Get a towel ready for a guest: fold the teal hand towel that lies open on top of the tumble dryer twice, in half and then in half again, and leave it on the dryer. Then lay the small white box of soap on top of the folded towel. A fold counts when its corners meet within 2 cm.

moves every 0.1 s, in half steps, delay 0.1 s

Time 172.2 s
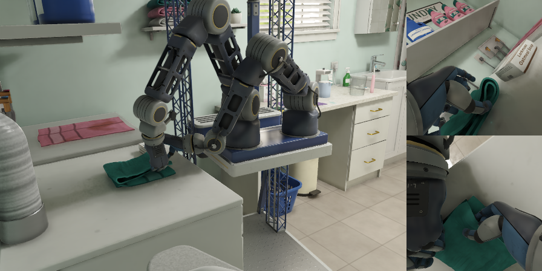C518 R453596482463561570540579453006t513525604i513551605m506537562r492534555e500486490 L449595501426567507566574493038t515495604i512424605m505463562r492466555e543514496

R503500501t500503500i500495500 Lt498503501
Rt500503500i501495500
R500498500t500503501i501494500 Lt498503500
Rt500504500i501494499
R501500502t500506500i501494499 Lt498504499
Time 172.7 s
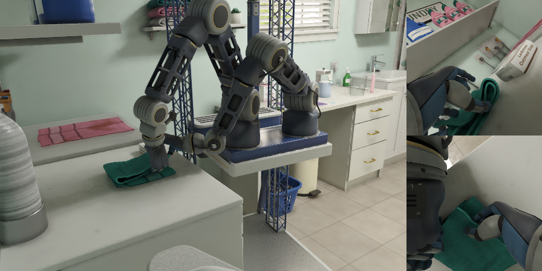C518 R453596481463561570540579453001t513528605i514546606m506537562r492534555e500486490 L449595501426567507566574493039t513495605i512424605m505463562r492466555e543514496

Rt500507499i501493498
Rt500508499
Rt500507498 Lt499504500
Rt500512496i501489496m500500498r500500498
R501496502m500500497 Lt499505500
R503492501i502489496r500500498
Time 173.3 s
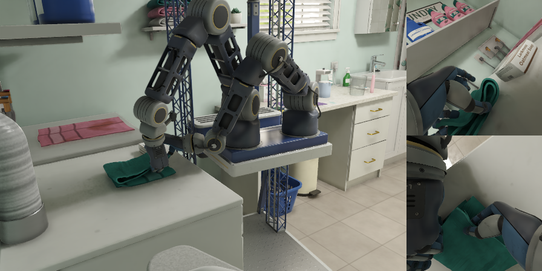C518 R453596481463561570540579453000t513529605i514545606m506537561r492534554e500486490 L449595501426567507567574493039t512496605i512424605m505463562r492466555e543514496

R503488498m500500497r500500498 Lt500505499
R507488496r500500498
R509490495m500500497r500500498
R511494491r500500498
R514496489m500500497r500500498
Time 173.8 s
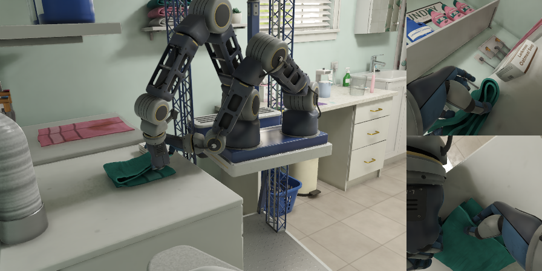C518 R455594480463561570540579453000t513529605i514545606m506537557r492534551e502485490 L449595501426567507567574493040t512496604i512424605m505463562r492466555e543514496

R515500491r500501498
R513502494 Lt500505499
R508504498r500501499
R503506501m500501500 Lt500505500
R501508502
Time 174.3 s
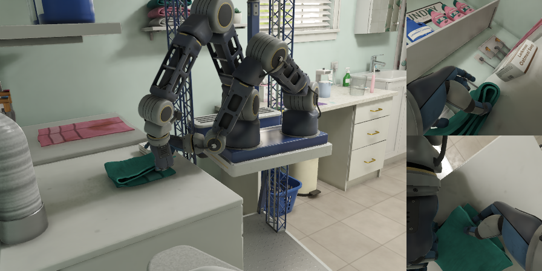C518 R458595477463561570540579453000t513529605i514545606m506537554r492535549e503486489 L449595501426567507566574493040t512497604i512424605m505463562r492466555e543514496

R499506503 Lt500504500
hold
R499500503 Lt500503499
hold
Lt501503499
hold
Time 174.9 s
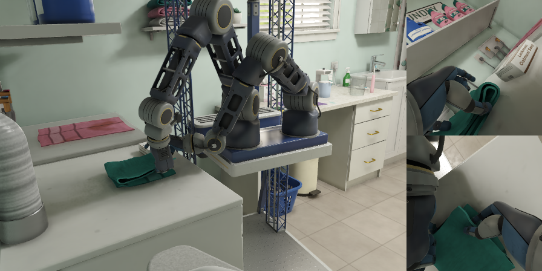C518 R458597477463561570540579453000t513529605i514545606m506538554r492535548e502486489 L449595501426567507567574493040t513497604i512424605m505463562r492466555e543514496

Rt500507498i501494498m500499502r500500501 Lt501503500
R501496502t500499499i500504500m500499505r500499504 Lt500502500
Rt500493499i499511499m500499507r500499505
R501494502t500492499i499511499m500500506r500499505 Lt501501500
Ri499509499m500500503r500499504
R499496503t500497500i499504500 Lt501501500
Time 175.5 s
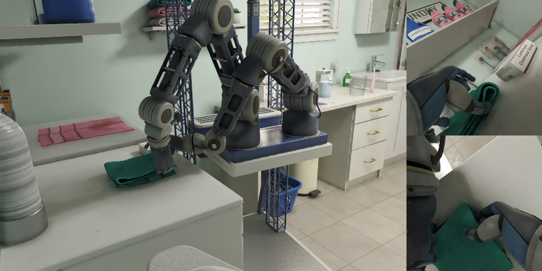C518 R458596477463561570540579453012t513522604i513556605m506537562r492534555e503486489 L449595501426567507567574493039t513496604i512424605m505463562r492466555e543514496

R500496504i500501500r500500501
R501496502 Lt501501500
R503496498t500501500i500499500
R508498493
R512498488 Lt501501500
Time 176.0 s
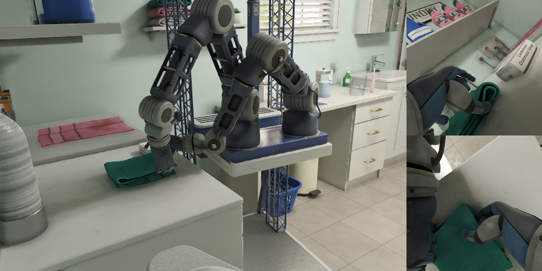C518 R458596477463561570540579453012t513522604i513557605m506537562r492534556e503486489 L449595501426567507567574493039t514496604i512424605m505463562r492466555e543514496

R516498483
R515498482 Lt501501500
R514498480
R509496476
R503492475 Lt501501500
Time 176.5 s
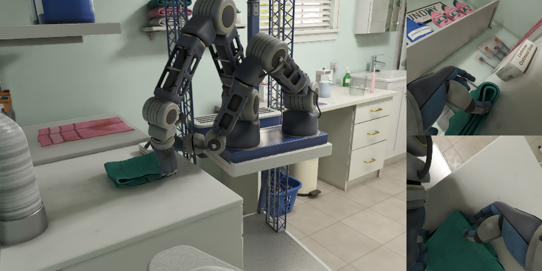C518 R462595471463561570540579453012t513522604i513557605m506537562r492534556e505487487 L449595501426567507567574493039t514495604i512424605m505463562r492466555e543514496

R499488479e495502499
R498488485
R498492492
hold
Lt501501501
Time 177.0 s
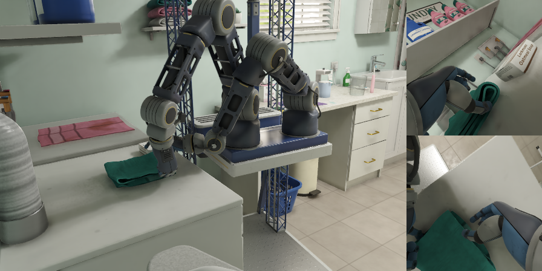C518 R461594467463561570540579453012t513522604i513557605m506537562r492534556e504487486 L449595501426567507567574493039t515495604i512424605m505463562r492466555e543514496

hold
R502498503
R509502511495498496500 L504494502501502502500
R514506520490498492500 L507488503500504504500t500502500
R518510526487498489500 L512488497500506507500
R519512528486496488500 L515492491500508507500t498501500e508504490
R518512526487496489500 L516496483501506506500
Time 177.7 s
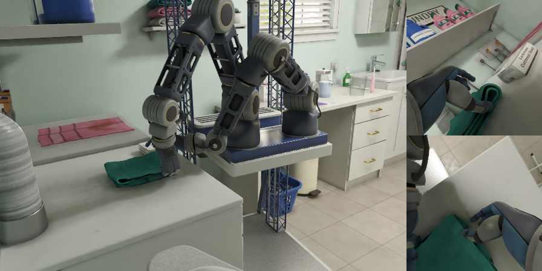C518 R465596470466568565546573448012t513522604i513557605m506537562r492534556e503484491 L451593500424564510564577491040t515497605i512424605m505463562r492466555e545515494

R512510523490498492500 L513498483501506506500
R504506519494500494500 L507502489t499500500
R500504516 L502504496
R498502513 L500506500
R498500513 L499506498
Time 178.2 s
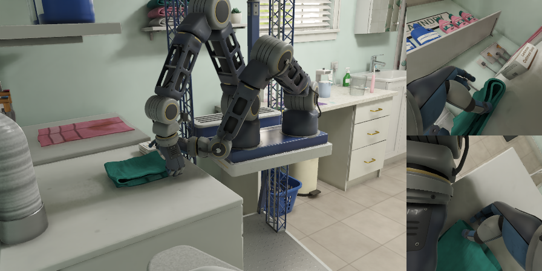C518 R467599475469573560550567445012t513522604i513557605m506537562r492534556e501483495 L453594497422562513561579490040t513497605i512424605m505463562r492466555e546517492

R496498512 L502504496
R494498513 L506502494
R494498513 L508500493
R496498512 L506500491t499503499
R496498509 L506500491
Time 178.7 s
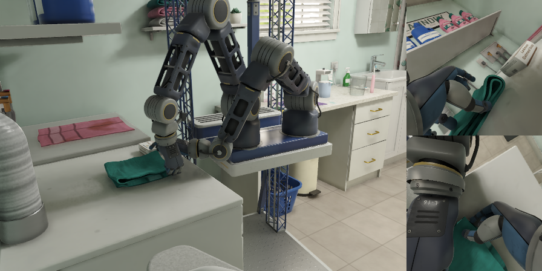C518 R465599478469573560550567445012t513522604i513557605m506537562r492534556e500483496 L454595495422562513561579490038t513495605i512424605m505463562r492466555e547517491

R495498508 L506500494t499504499
hold
L501498502t498505500
hold
hold
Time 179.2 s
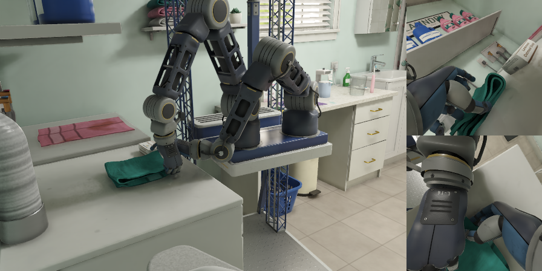C518 R465599479469573560550567445012t513522604i513557605m506537562r492534556e500483496 L455595494422562513561579490039t513496604i512424605m505463562r492466555e548517491

R503498498
R505498497 Lt499505499
R508498493
R508498490
R507496489 Lt499505500
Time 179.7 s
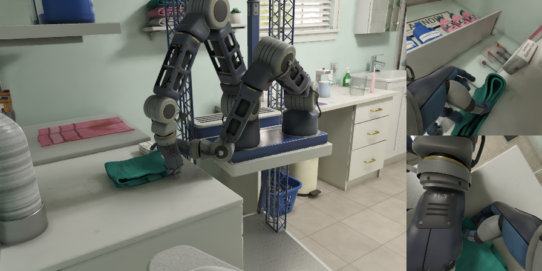C518 R466599477469573560550567445012t513522604i513557605m506537562r492534556e501483495 L455594494422562513561579490040t512496604i512424605m505463562r492466555e548517491

R506494487
R504492484 L502494503t499505500
R498488480 L506490506
R491482477 L513490513t500505499
R488480477 L519490519
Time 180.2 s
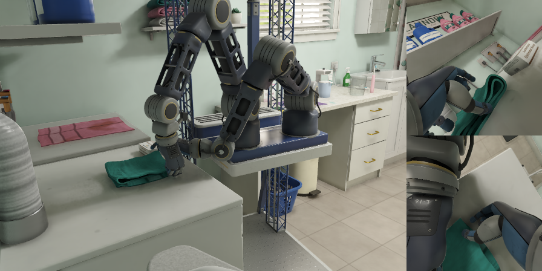C518 R466597472469573561550567445012t513522604i513557605m506537562r492534556e501484494 L456593494423562513561579490043t512499604i512424605m505463562r492466555e549516491

R490482480 L520490521t500501499
R492486486 L519492519t500497500
L511496514t500496501
R498496501 L504498507t501497501
hold
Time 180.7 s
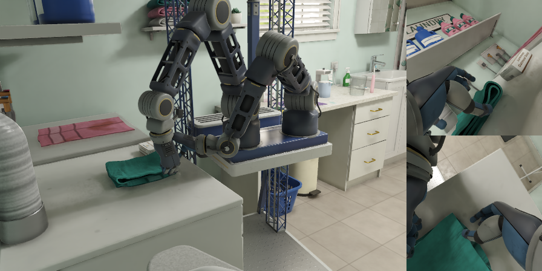C518 R464594468469573561550567445012t513522604i513557605m506537562r492534556e501484493 L460592498422562513561579490042t512498604i512424605m505463562r492466555e550513492

hold
R473474502497506502500t500497500i500503500 L511492503499502498500
R445454503492514502500t500494500i500506500 L523488500498504497500
R438450509489520504500 L532484499500506496500
R447456516489522504500t500494500i500505500 L536484497499506494500
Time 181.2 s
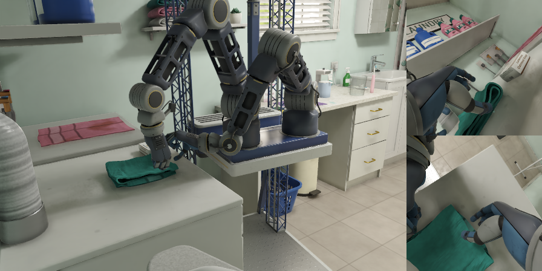C518 R455587468473576560544565438019t513518604i513561605m506537562r492534556e500483497 L464590498424563515562577488041t513497604i512424605m505463562r492466555e553510493

R453460523487526506500t500495500i500504500 L538482493498508492500
R455464530486528504500t500495500i500505500 L540482490498512492500
R458468535484530505500t500495500i500505500 L540484481499514494500
R462470537483532506500t500495500i500505500 L538484474499514494500
R465474542483534506500t500495500i500505500 L537488468498516492500
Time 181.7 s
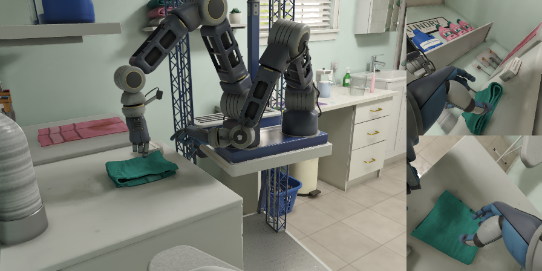C518 R444578475485583554522556420030t512510604i513569605m506537562r492534556e499479506 L475586494430568521565573480041t513497604i512424605m505463562r492466555e561504494

R467476546484536508500t500495500i500504500 L535488465498518492500
R472480550481536507500t500495500i500505500 L533490461498518492500
R474482551481536507500t500495500i500504500 L532492460496518493500e504504495
R478486553481538507500t500495500i500505500 L525492457497518495500
R482488555481538507500t500495500i500505500 L518494456497516495500
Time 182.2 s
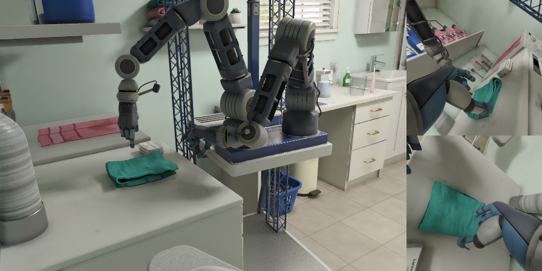C518 R436573487496590543489542410041t512503604i513576605m506537562r492534556e502476515 L484584483439574530566568467041t513497604i512424605m505463562r492466555e563504493

R484490559481538507500t500494500i500506500 L514496457496516493500
R486494558481538507500t500495500i500505500 L507498458496516493500
R490496557481538507500t500495500i500505500 L502498461497514495500
R494498560481536507500t500495500i500505500 L500498465498512497500
R497500558483534506500t500495499i500504499 L499498471498510497500
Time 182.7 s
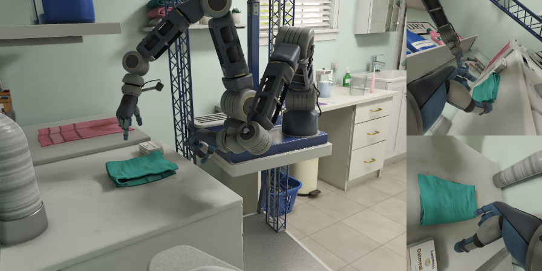C518 R433572502502597526456524414054t512494604i512585605m506537562r492534556e506474524 L486584472448577536564563456041t513497604i512424605m505463562r492466555e562510489

R499504557483534506500t501495499i501504499 L498500473498508497500
R504506556484532505500i500504499 L499498479497506499500
R507508554485530507500 L499498487497506499500
R509510550487528506500 L499498494
R510512548487526506500
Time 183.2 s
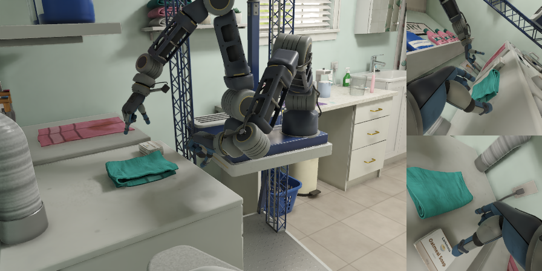C518 R434574515503599511431510428060t513489603i513588604m506537562r492534556e510473529 L485584466452579538562561451041t513497604i512424605m505463562r492466555e560515486

R512512544489522504500
R516514542490520503500
R519518535492518502500 L501498502
R521518531492514502500
R523520526494508501500
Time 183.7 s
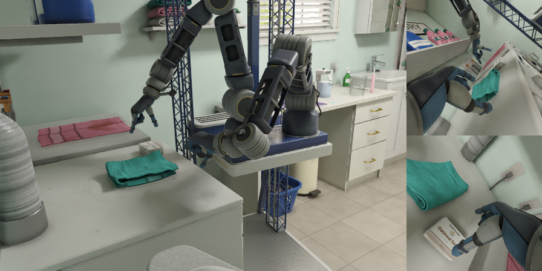C518 R438579525500600501419501441060t513489603i513588604m506537562r492534556e511472532 L486584466451579537562561452041t513497604i512424605m505463562r492466555e560515486

R521520520496504500500
R514512512
R506502506500502500500
hold
hold
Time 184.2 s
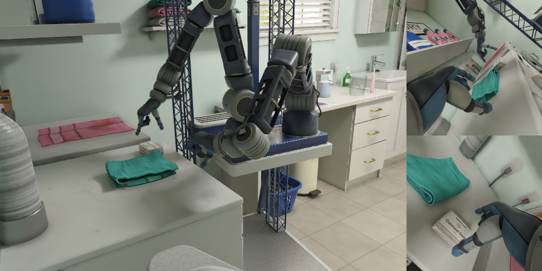C518 R442582528500600500418500443060t513489603i513588604m506537562r492534556e511472532 L486584466451579537562561452041t513497604i512424605m505463562r492466555e560515486

hold
Ri501501500m499500504
Ri503501500m499503518r500499511
Ri504501500m498521536r499506531
Ri504501500m498541536r498537545
Rm499548522r498552534
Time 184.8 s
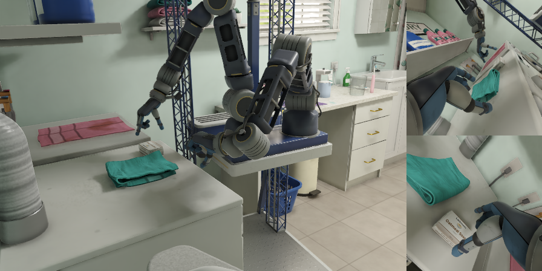C518 R441582527500600500418500443071t513489603i517589604m503555598r491541589e511472532 L486584466451579537562561452041t513497604i512424605m505463562r492466555e560515486

Ri501500500m500529508r499543514
Rm500517500r500521500
Rr500511498
R501502502
R501520502m500501500
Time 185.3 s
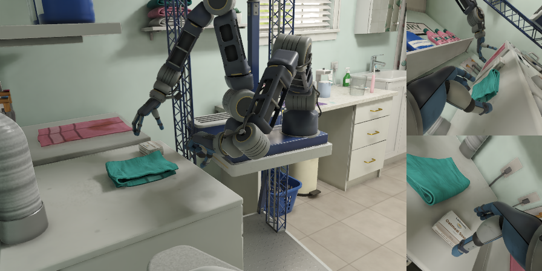C518 R442582527500600500418500443081t513489603i518589604m503590605r489588603e511472532 L486584466451579537562561452041t513497604i512424605m505463562r492466555e560515486

R500540500
R499552498r500501500
R500552500t500501500i500499500m500499500r500499500
R501544502r500499500
R499532503t500503501i500498501r500498500
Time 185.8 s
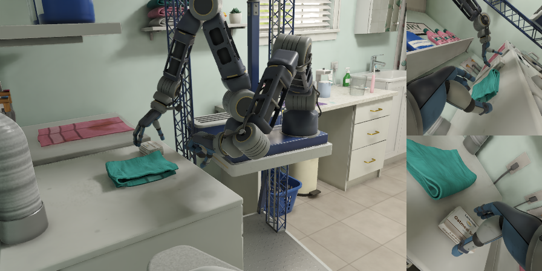C518 R441594527500600500418500443081t513490603i518588604m503589605r489589602e496476529 L486584466451579537562561452041t513497604i512424605m505463562r492466555e560515486

R499522503t500501500m500499500
R501516502i500499500
hold
hold
hold
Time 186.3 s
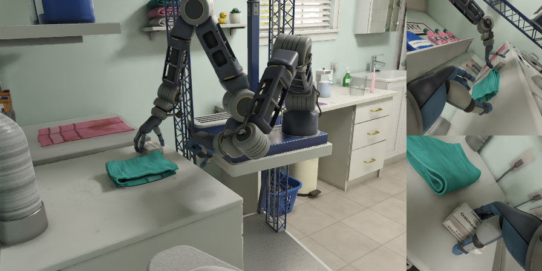C518 R441598527500600500418500443081t513491603i517584606m503588605r489588602e492478528 L486584466451579537562561452041t513497604i512424605m505463562r492466555e560515486

Rt500506501i500499499m500494500r500496500
Ri500499499
Ri500500499m500495500r500496500
Rt499505501i500504499m500500501r500497500
Rt500509501i500501499m500499500
Rt500513501i500498500m500497500
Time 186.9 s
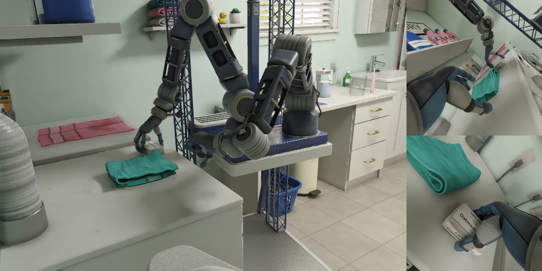C518 R441598527500600500418500443071t513499605i517581607m503583605r490582602e492478528 L486584466451579537562561452041t513497604i512424605m505463562r492466555e560515486

Rt500509501i500498500m500498500r500497500
Rt500508500i500499500m500498500
hold
Rt501508500r500499500
Rt501509500i500498500m500498500r500498500
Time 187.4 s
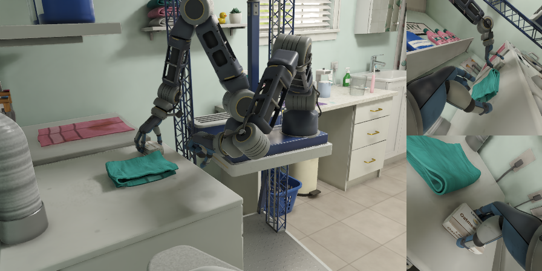C518 R441598527500600500418500443062t513504605i517579607m503578605r490578602e492478528 L486584466451579537562561452041t513497604i512424605m505463562r492466555e560515486

Ri500497500
Ri500497500
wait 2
R499486503
R499472503
R501460502
R502454503
R499458503
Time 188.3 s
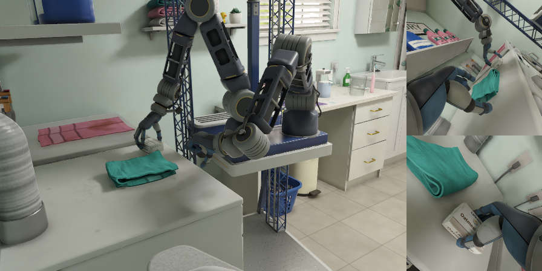C518 R442592527500600500418500443062t513504605i517579607m503578605r490578602e501475530 L486584466451579537562561452041t513497604i512424605m505463562r492466555e560515486

R499470503
R501484502
hold
R499498503
R499498503
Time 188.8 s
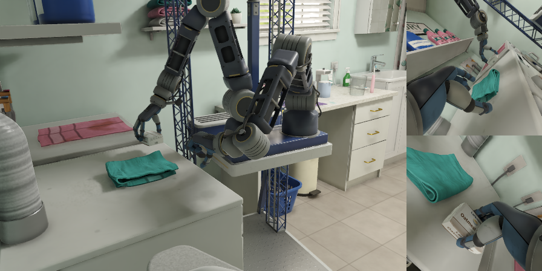C518 R442587527500600500418500443062t513504605i517579607m503578605r490578602e505474531 L486584466451579537562561452041t513497604i512424605m505463562r492466555e560515486

hold
R500496500500498500500
R495492491500490500500
R487486482500480500500
R483482475500474500500
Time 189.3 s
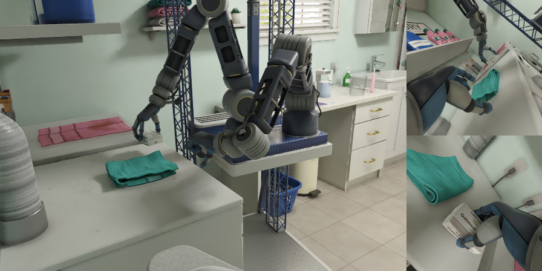C518 R440585525500600500422500437062t513504605i517579607m503578605r490578602e505474531 L486584466451579537562561452041t513497604i512424605m505463562r492466555e560515486

R483482473500470500500
R487484466498464501500
R489486462498460501500
R493488457500458500500
R495490454500456500500
